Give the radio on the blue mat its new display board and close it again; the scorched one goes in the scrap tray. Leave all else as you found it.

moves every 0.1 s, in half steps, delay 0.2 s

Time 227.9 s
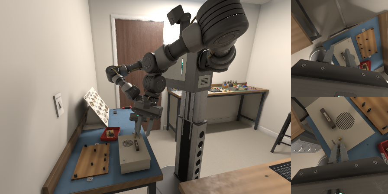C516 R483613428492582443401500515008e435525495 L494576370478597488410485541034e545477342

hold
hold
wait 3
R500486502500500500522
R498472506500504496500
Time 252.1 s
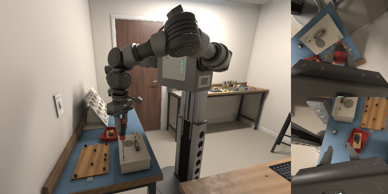C516 R448580479534582455420500440044e433506569 L471574375500600500455500411029e525484356

L502508500500428500500e500524494
L502516500500492500500
L500514500500558500500
L498508500500604500500
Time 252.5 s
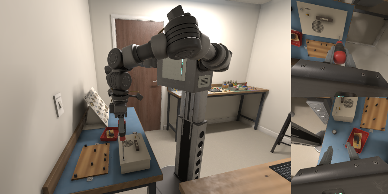C516 R448580479534582455420500440044e433506569 L471576375499600500515500401029e525487355

L500506502500626500500e493478512
R500500500 L500506502500634500500
L500506500500634500500
L500506500500632500500e493472516
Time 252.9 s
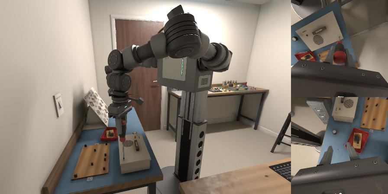C516 R448580479534582455420500440044e433506569 L471576375500600500452500412029e524484356

L500506500500632500500
L500506502500634500500
L500506502500634500500e496488510
L502506502500636500500
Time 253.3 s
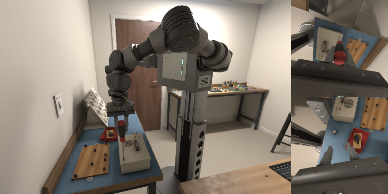C516 R448580479534582455420500440044e433506569 L471576376500600501400500493029e523478359

L502506500500636500500e498500502
L502506500500634500500e500504498
L502506498500632500500
L502506498500634500500e502500498
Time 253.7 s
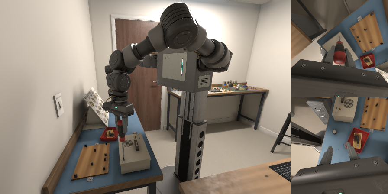C516 R448580479534582455420500440044e433506569 L471576376501600500425501566029e523476361

L502506498500632500500
L502506498500632500500e502506496
L502506498500634500500e502510494
L502506498500634500500
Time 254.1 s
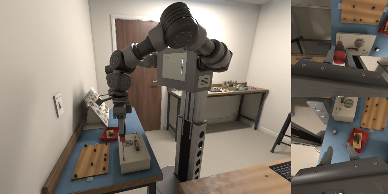C516 R448580479534582455420500440044e433506569 L471576376501600500516500599029e523476361

L500506498500634500500e502498498
L500506498500636500500e500506496
L500506498500634500500e502508494
L500506498500626500500e502504496
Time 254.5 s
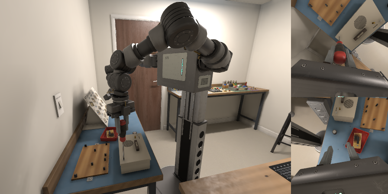C516 R448580479534582455420500440044e433506569 L471576376500600499587500550029e523476360

L500506498500584500500
L500506498500538500500
hold
hold
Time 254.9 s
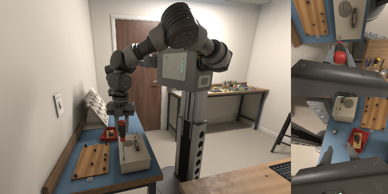C516 R448580479534582455420500440044e433506569 L471576376500600499600500494029e523476360

L500498500500490500500
L500490500500472500500
L500490500500434500500
L500494500500396500500
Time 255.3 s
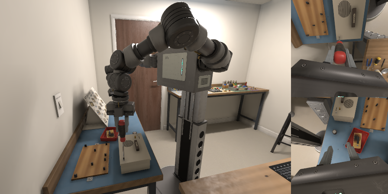C516 R448580479534582455420500440044e433506569 L471576375500600500600500500029e523476360

L502498502500376500500
L500498500500370500500
L500500500500370500500
L500500500500368500500
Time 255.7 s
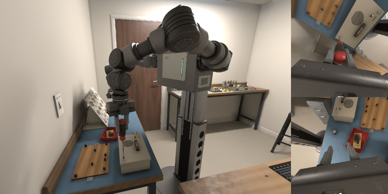C516 R448580479534582455420500440044e433506569 L471575376500600500579500561029e524479358

L500500500500368500500e500508498
L500500502500368500500
L500498502500370500500e498494504
L500500502500368500500
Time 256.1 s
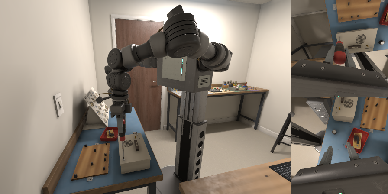C516 R448580478534582455420500440044e433506569 L471575376501600500490500600029e524484356

L500498498500370500500e500498500
L500500500500368500500e500506498
L500498498500368500500e500492502
L500500500500368500500
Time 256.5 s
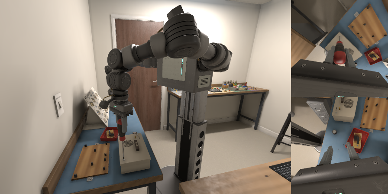C516 R448580479534582455420500440044e433506569 L471575376500600500423500564029e524484356

L500498500500370500500e500498500
L500500500500370500500e500506498
L500498498500366500500e500494502
L500500498502368500500e502502498
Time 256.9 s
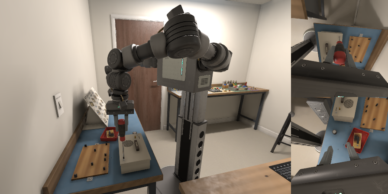C516 R448580479534582455420500440044e433506569 L470575376500600500405500469029e525484356

L500498500502368500500e502494500
L502500500500368500500e500500500
L502500500500368500500e500498500
L502502500500378500500
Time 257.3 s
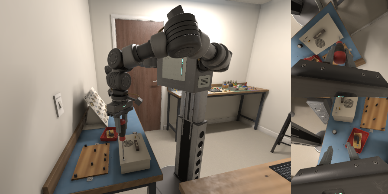C516 R448580479534582455420500440044e433506569 L471575375499600500465500406029e525484356

L500506498
L500514500500492500500
L500512500500560500500e496492506
L500508500500604500500e496480510
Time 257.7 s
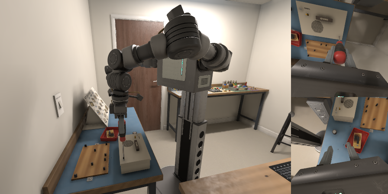C516 R448580479534582455420500440044e433506569 L471576375500600500515500401029e525486355

L500508500500626500500e498482508
L498506500500632500500
L500506500500634500500
L500506500500634500500
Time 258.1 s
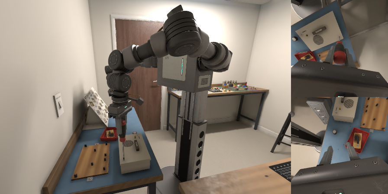C516 R448580479534582455420500440044e433506569 L471576375500600501452500412029e524483356

L500506502500634500500e493474516
L500506502500634500500
L502506502500632500500e496486510
L502506500500634500500e500502500
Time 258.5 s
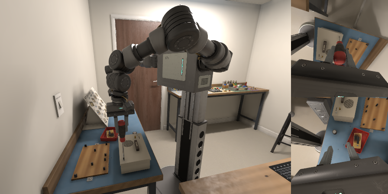C516 R448580479534582455420500440044e433506569 L470576376500600501400500494029e523477360

L502506500500634500500
L502506498500634500500e500504498
L502506498500634502500e500504498
L502506498500632500500e502504496
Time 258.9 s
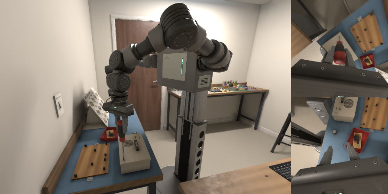C516 R448580479534582455420500440044e433506569 L471576376501600500433500574029e522476361

L502506498500632500500e500504498
L500506498500632500500
L500506498500634500500e502502498
L500506498500636500500e502506496
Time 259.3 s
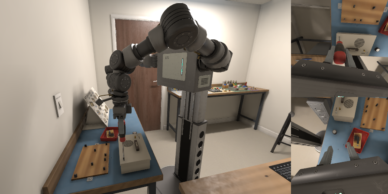C516 R448580479534582455420500440044e433506569 L471576376501600500515500599029e523476360

L502506498500634500500e504504494
L500506496500634500500e502500498
L500506496500634500500e502504496
L500506498500624500500
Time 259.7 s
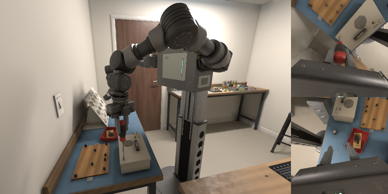C516 R448580479534582455420500440044e433506569 L471576376500600499587500549029e523476360

L500506498500584500500
L500506498500538500500
L500506500500510500500
hold
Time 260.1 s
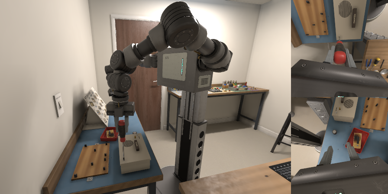C516 R448580479534582455420500440044e433506569 L471576375500600500600500493029e523475361

hold
L500498498500490500500
L500492498500472500500
L500490500500432500500
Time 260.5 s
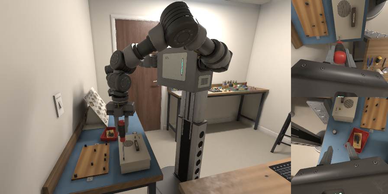C516 R448580479534582455420500440044e433506569 L471576376500600499600500493029e523475361

L502494500500396502500
L502498502500374500500
L502498500500368500500
L500498500500368500500
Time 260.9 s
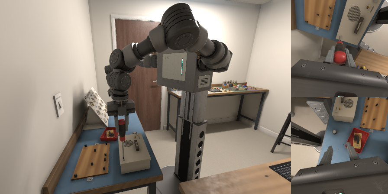C516 R448580479534582455420500440044e433506569 L471575375500600500590500543029e524477359

L500500502500370500500
L500500502500370500500e498520496
L500500502500368500500e498506500
L500498502500370500500e498500502
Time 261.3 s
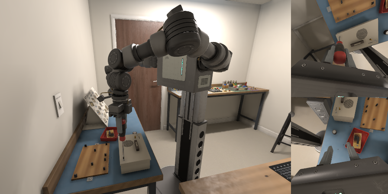C516 R448580479534582455420500440044e433506569 L471575376500600500523500597029e524483356

L500500500500370500500e498500502
L498500500500366500500e500502500
L498500500500366500500e500502500
L500498500500366500500e500500500
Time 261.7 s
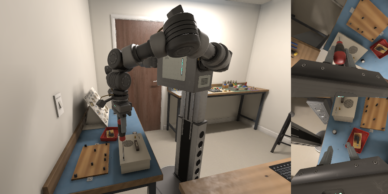C516 R448580479534582455420500440044e433506569 L471575376501600500439500580029e524484356

L500498498500368500500e502500498
L500498498500370500500e502500498
L500500500500368500500e500500500
L500500500500368500500e500500500
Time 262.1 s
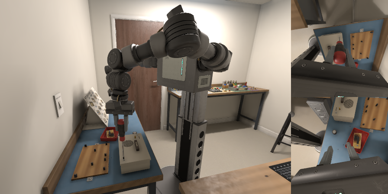C516 R448580479534582455420500440044e433506569 L470575376500600500400500502029e524484356

L500500500500366500500e502500498
L502500498502368500500e502498498
L502498498502368500500e502504496
L502498498500368500500e500498500
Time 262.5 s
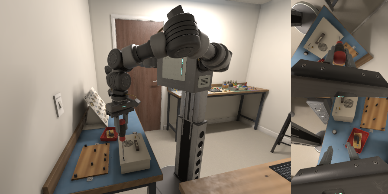C516 R448580479534582455420500440044e433506569 L470575376500600500436500423029e525484356

L502502500500378500500e500502500
L500506500500430500500
L500514502500492500500
L500510500500558500500
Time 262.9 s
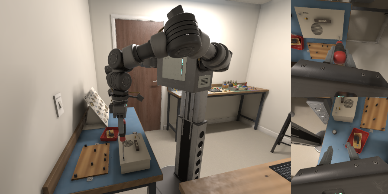C516 R448580479534582455420500440044e433506569 L471576375499600500517500402029e525485355

L500508500500604500500
L500508500500628500500
L498506500500632500500
L500506500500632500500
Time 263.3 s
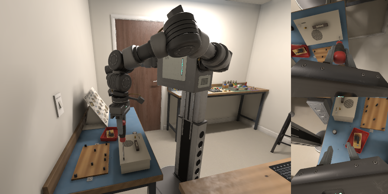C516 R448580479534582455420500440044e433506569 L471576375500600501462500408029e524483357

L500506500500632500500e493474516
L500506502500634500500
L500506502500634500500e493486512
L502506502500634502500
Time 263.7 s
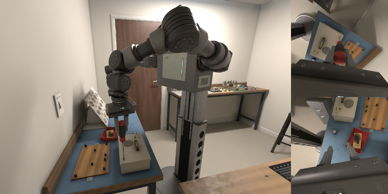C516 R448580479534582455420500440044e433506569 L471576376500600501404501471029e523478359

L502506500500636500500e500496502
L502506500500634500500e500506498
L502506500500634500500
L502506498500632500500e500504498
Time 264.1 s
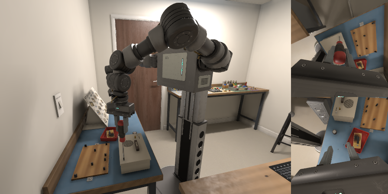C516 R448580479534582455420500440044e433506569 L471576376501600500412500548029e523476360

L502506498500632500500e500504498
L502506498500634500500e500506498
L502506498500634500500e500504498
L500506498500634500500
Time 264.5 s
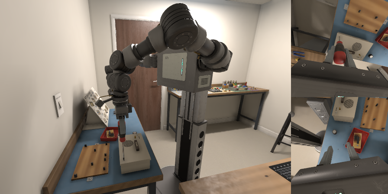C516 R448580479534582455420500440044e433506569 L471576376501600500482500598029e523477360

L500506498500634500500e500504498
L500506498500632500500e502506496
L500506498500634500500e504508492
L500506496500634500500
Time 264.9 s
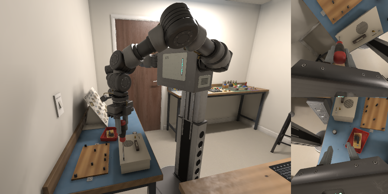C516 R448580479534582455420500440044e433506569 L471576376500600499574500568029e523476360

L500506498500626500500e500494502
L500506498500584500500
L500506500500538500500
L500506498
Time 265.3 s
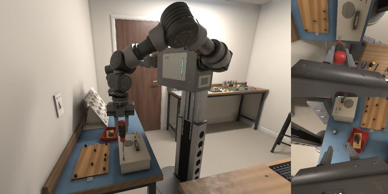C516 R448580479534582455420500440044e433506569 L471576375500600500600500501029e523475360

hold
hold
L500498500500490500500
L500492500500472500500
L500490500500434500500
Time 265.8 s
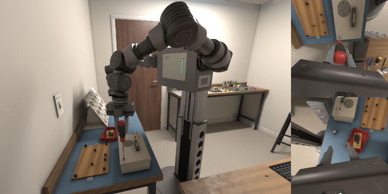C516 R448580479534582455420500440044e433506569 L471576375500600500600500493029e523475361

L502494500500396500500
L502498502500374500500
L502498500500368500500
L500500500500370500500
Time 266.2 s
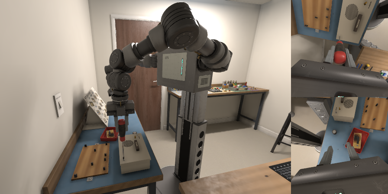C516 R448580479534582455420500440044e433506569 L471575375500600500590500543029e524478358

L500500500500368500500e500524492
L500500502500368500500
L500498502500368500500e500508498
L500500502500368500500
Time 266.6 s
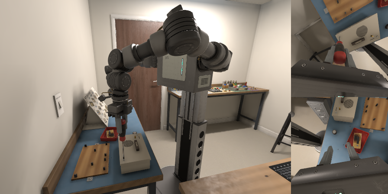C516 R448580478534582455420500440044e433506569 L471575375500600500524500597029e524483356

L500498500498370500500e498496504
L500500500500368500500
L498498500500368500500e500494502
L500500500500366500500e500500500
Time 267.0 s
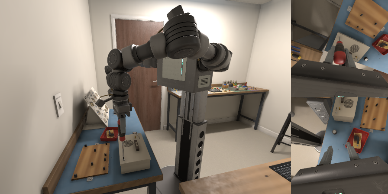C516 R448580479534582455420500440044e433506569 L471575376500600500448500586029e524485356

L498498500500368500500e498492504
L500500500500370500500
L500500498500366500500e502500498
L502500498502366500500e502498498
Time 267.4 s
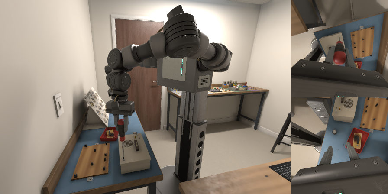C516 R448580479534582455420500440044e433506569 L471575376500600500401500514029e524484356

L500498500502368500500e502492500
L500498500500368500500e500500500
L500500500500370500500e500500500
L502500498500368500500e500506498
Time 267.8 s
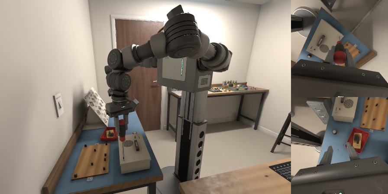C516 R448580479534582455420500440044e433506569 L471575375500600501428500430029e525484356

L502500498500378500500e500498500
L502506500
L500512500500490500500
L500512500500560500500
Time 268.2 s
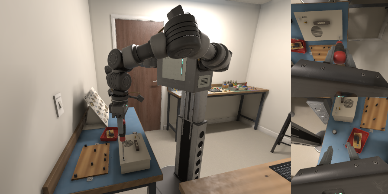C516 R448580479534582455420500440044e433506569 L471575375499600500507500400029e525485355

L500508500500604500500
L500508500500626500500
L500506500500632500500
L500506500500632500500e493474516
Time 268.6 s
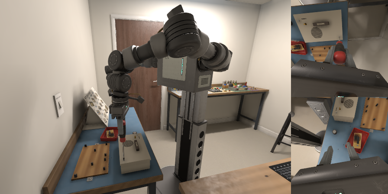C516 R448580479534582455420500440044e433506569 L471576376499600500472500404029e524483357

L500506500500634500500
L500506502500634500500
L500506502500634500500e496488510
L502506500500636500500e498498504
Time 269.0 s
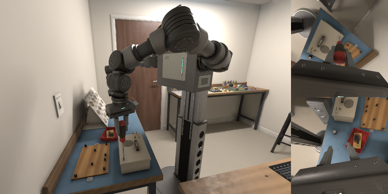C516 R448580479534582455420500440044e433506569 L471576376500600501413501451029e523479359

L502506500500634500500
L502506500500632502500e500504498
L502506500500634502500e500508496
L502506498500634500500e500508496
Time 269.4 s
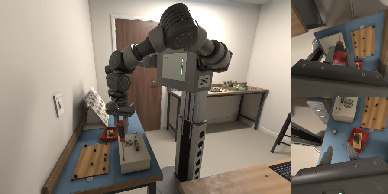C516 R448580479534582455420500440044e433506569 L471576376501600501407500538029e523476360

L500506498500634500500e500504498
L500506498500634500500
L500506498500632500500e502500498
L500506498500634500500e502506496
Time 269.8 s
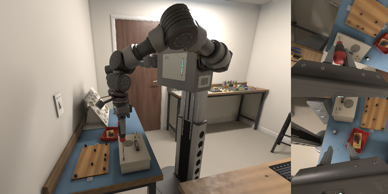C516 R448580479534582455420500440044e433506569 L471577376501600500482500598029e523476361

L500506498500636500500e502506496
L500506498500634500500
L500506498500634502500e502502496
L500506498500632502500e502510492
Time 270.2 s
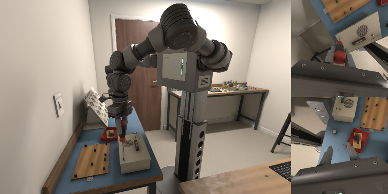C516 R448580479534582455420500440044e433506569 L471577376501600499557500582029e523476360

L500506498500624500500e504512490
L500506498500584500500
L500506498500538500500
L500506498500510500500
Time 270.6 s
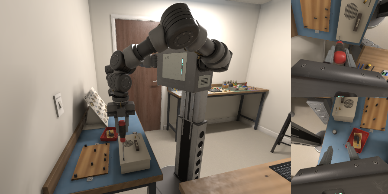C516 R448580479534582455420500440044e433506569 L471577376500600499600500509029e523477360

hold
hold
L500498500500490500500
L500492500500472500500
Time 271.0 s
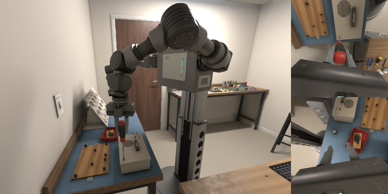C516 R448580479534582455420500440044e433506569 L471577375500600500600500492029e523477360

L500490500500432500500
L500492500500396500500
L502496500500376500500
L502500500500368500500
